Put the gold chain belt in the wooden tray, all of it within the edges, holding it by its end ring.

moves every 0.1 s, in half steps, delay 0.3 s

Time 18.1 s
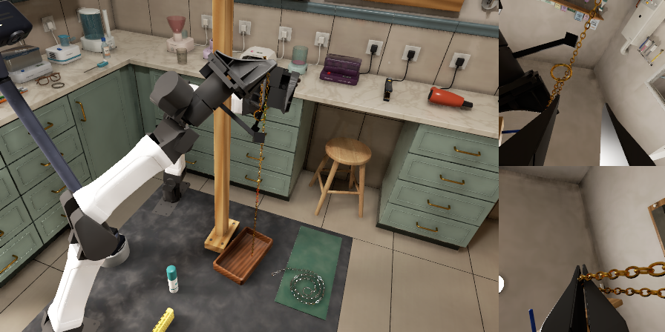C537 R517557411569435532518558579004 L517590428501468405598521494051

hold
hold
hold
hold
hold
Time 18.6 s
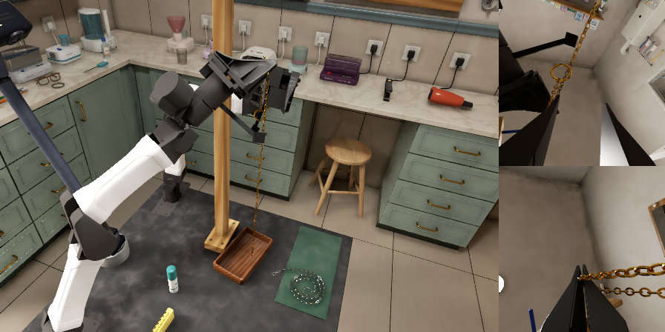C537 R517557411569435532518558579004 L517590428501468405598521494051

hold
hold
hold
hold
hold
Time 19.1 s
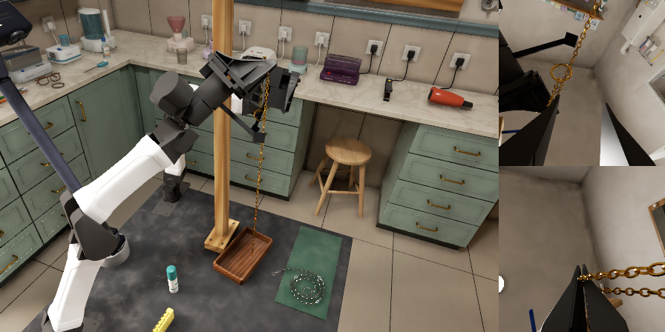C537 R517557411569435532518558579004 L517590428501468405598521494051

hold
hold
hold
hold
hold
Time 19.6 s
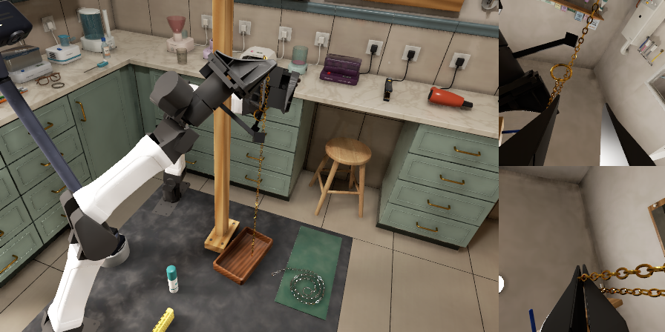C537 R517557411569435532518558579004 L517590428501468405598521494051

hold
hold
hold
hold
hold
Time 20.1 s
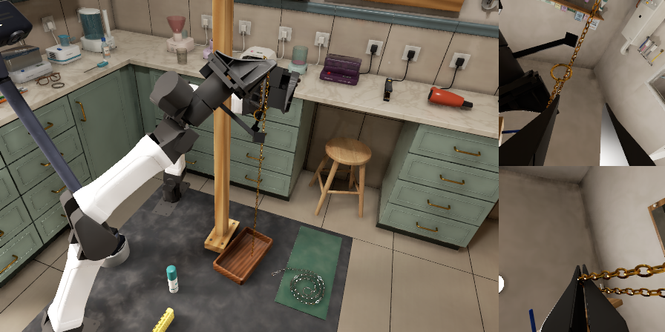C537 R517557411569435532518558579004 L517590428501468405598521494051

hold
hold
hold
hold
hold
hold
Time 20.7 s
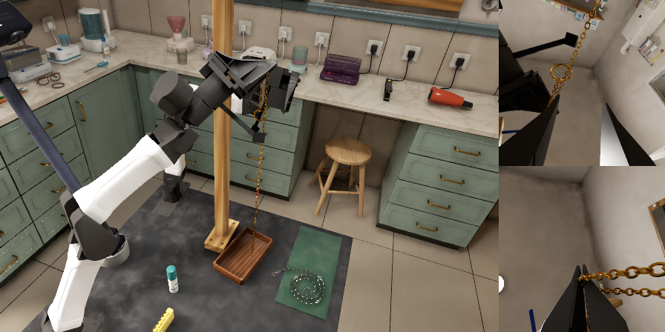C537 R517557411569435532518558579004 L517590428501468405598521494051

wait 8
L490506492502508498500
L483510487502512500500
L472514479502516500500
L460516471502520502500
L452514462502522502500
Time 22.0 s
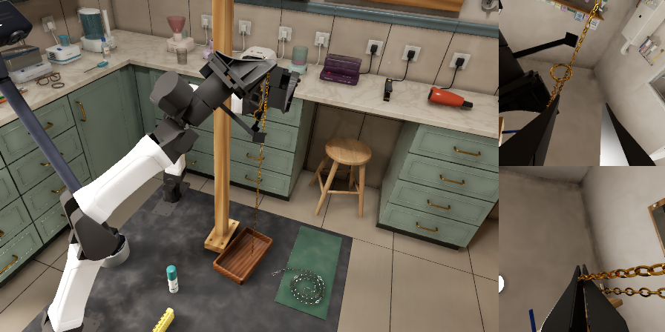C537 R517557411569435532518558579004 L517590428501468405598521494051

L451510456503522504500
L457502451501518504500
L463492452500514502500
L472486458500508500500
L480482469
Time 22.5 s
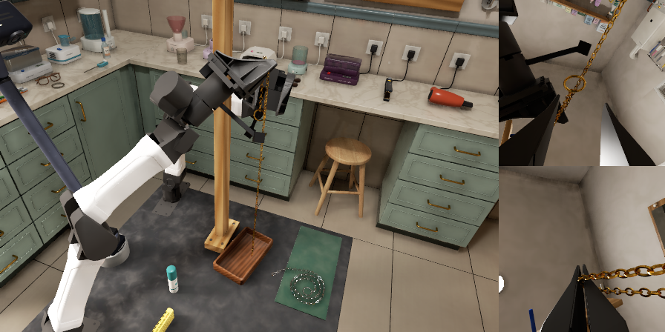C537 R517557411569435532518558579004 L511590423492468406597521485051

L486480480497500496500
R498496502501500496500 L488476490
hold
L486472499495498495495
hold
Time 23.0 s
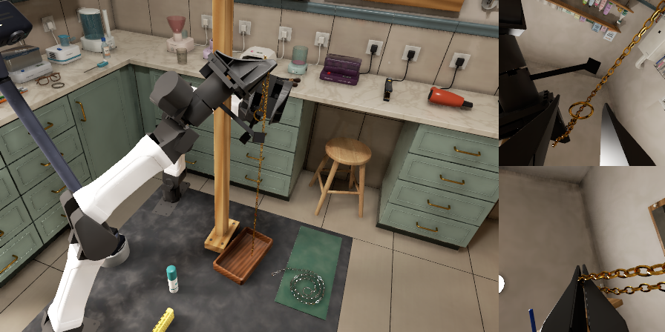C537 R517557411569435531519558579004 L509591417488469406595523480051

L486472501495498495500
hold
L484472501
hold
hold
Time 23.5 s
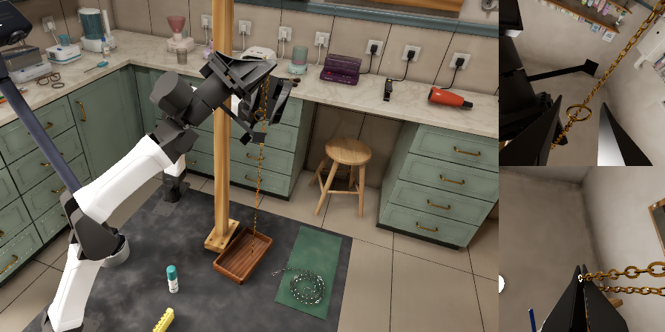C537 R517557411569435531519558579004 L509591416488469406595524481046

hold
hold
hold
hold
hold
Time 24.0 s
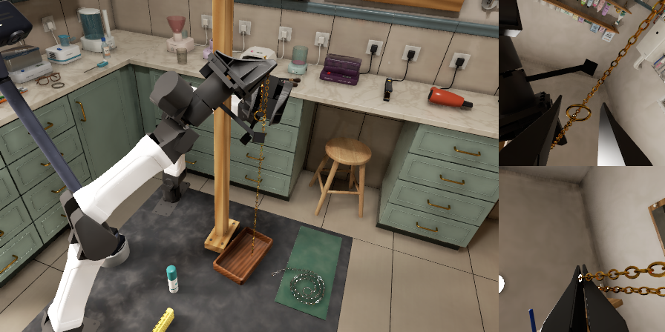C537 R517557411569435531519558579004 L509591416489469405595524481046

hold
hold
hold
hold
hold
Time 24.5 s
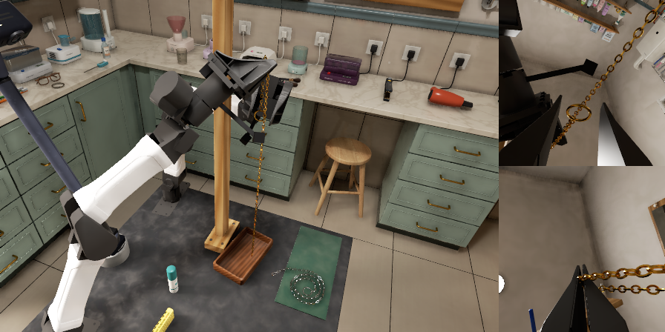C537 R517557411569435531519558579004 L509591416489469405595523481046

hold
hold
hold
hold
hold
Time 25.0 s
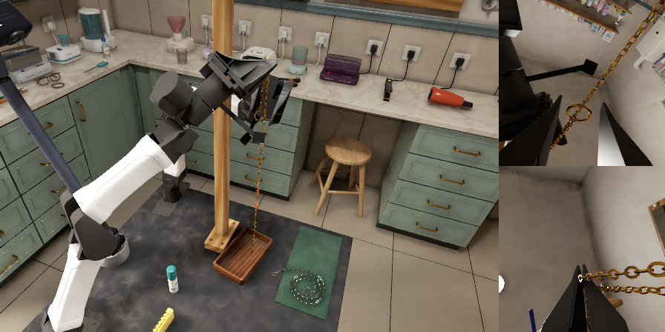C537 R517557411569435531519558579004 L509591416489469405595523481046

hold
L482472501493498493479
hold
hold
L482474501495500495496
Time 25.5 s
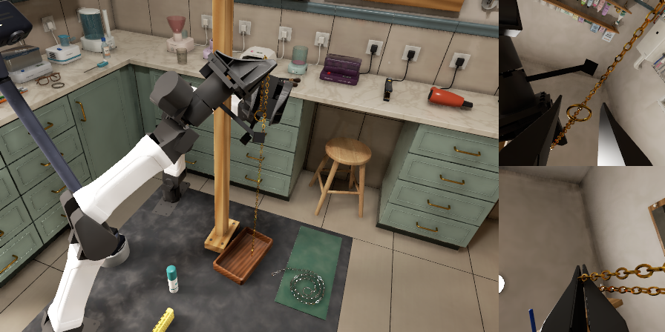C537 R517557411569435531519558579004 L509591416489469405595523481045

L482474501495500495500
L484476501
hold
hold
hold
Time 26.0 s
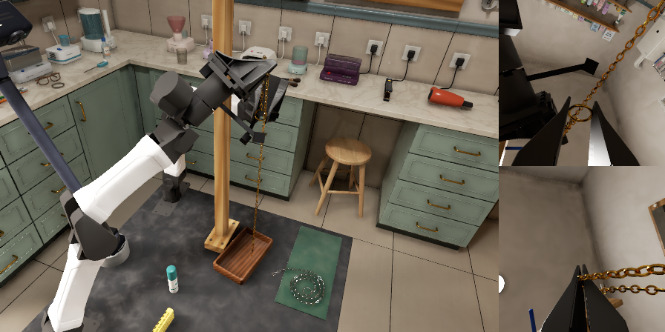C537 R517557411569435531519558579004 L509591416489469406595523481027

hold
hold
hold
hold
hold
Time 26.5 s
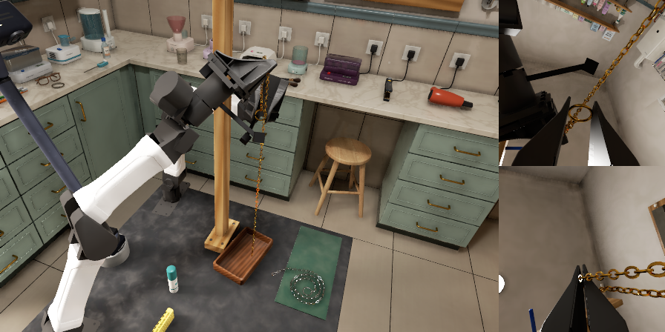C537 R517557411569435531519558579004 L509591416489469406595523481027

hold
hold
hold
hold
hold
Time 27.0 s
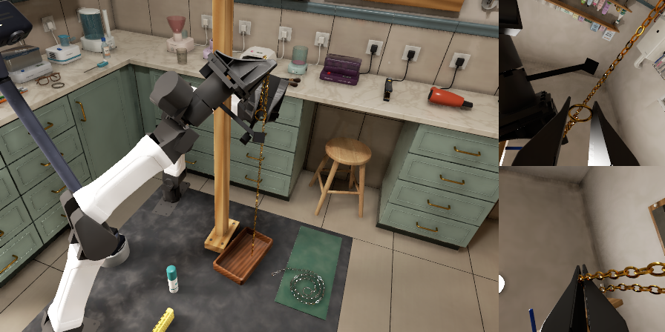C537 R517557411569435531519558579004 L509591416489469406595523481027

hold
hold
hold
hold
hold
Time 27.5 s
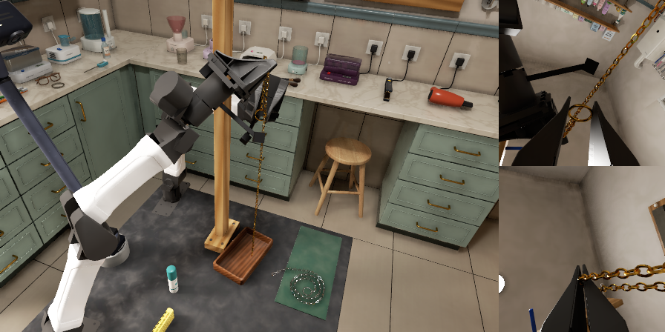C537 R517557411569435531519558579004 L509591416489469406595523481027

hold
hold
hold
hold
hold
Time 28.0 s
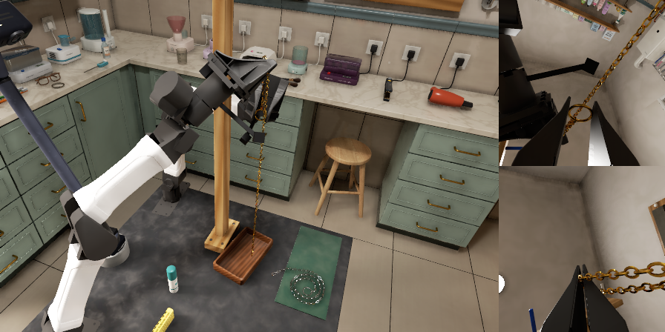C537 R517557411569435531519558579004 L509591416489469406595523481027

hold
hold
hold
hold
hold
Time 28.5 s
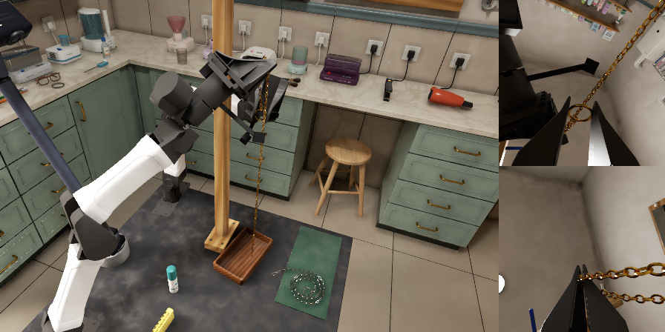C537 R517557411569435531519558579004 L509591416489469406595523481027

hold
hold
hold
hold
hold
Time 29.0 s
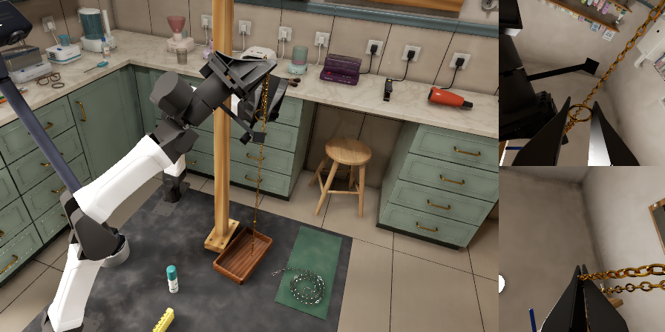C537 R517557411569435531519558579004 L509591416489469406595523481027

hold
hold
hold
hold
hold
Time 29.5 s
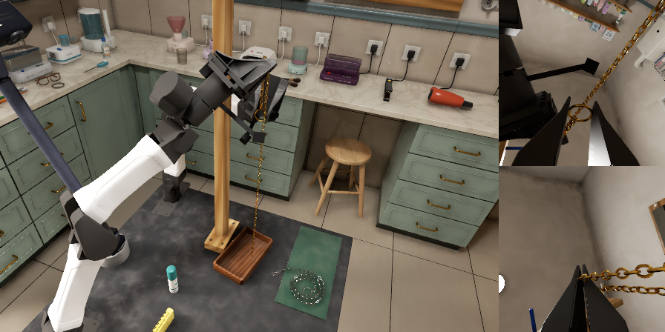C537 R517557411569435531519558579004 L509591416489469406595523481027

hold
hold
hold
hold
hold
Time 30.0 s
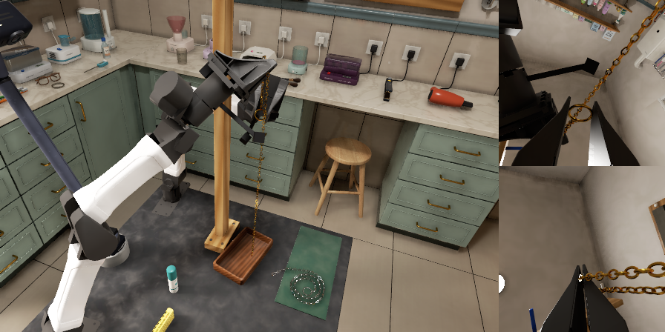C537 R517557411569435531519558579004 L509591416489469406595523481027

hold
hold
hold
hold
hold
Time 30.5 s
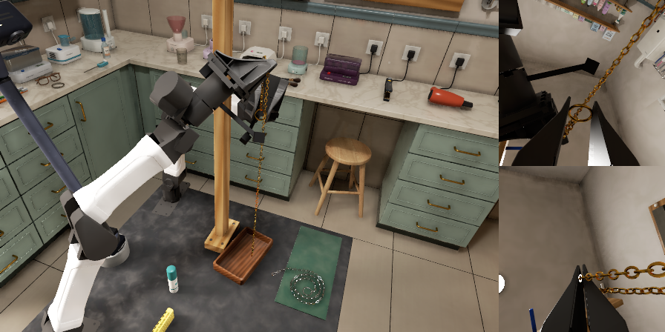C537 R517557411569435531519558579004 L509590416489469406595523481027

hold
hold
hold
hold
hold
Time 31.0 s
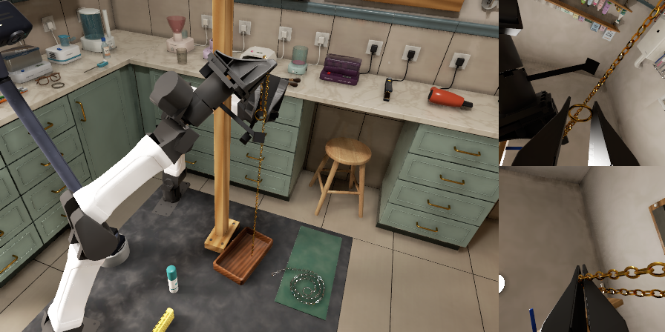C537 R517557411569435531519558579004 L509590416489469406595523481027

hold
hold
hold
hold
hold
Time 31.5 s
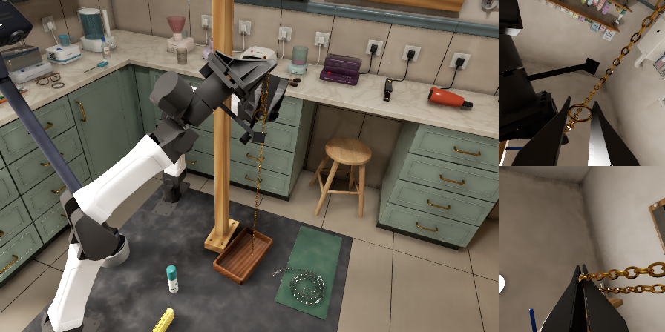C537 R517557411569435531519558579004 L509590416489469406595523481027

hold
hold
hold
R490498502 L486478502497498494500
R478500504500500498500 L487480504499498492500
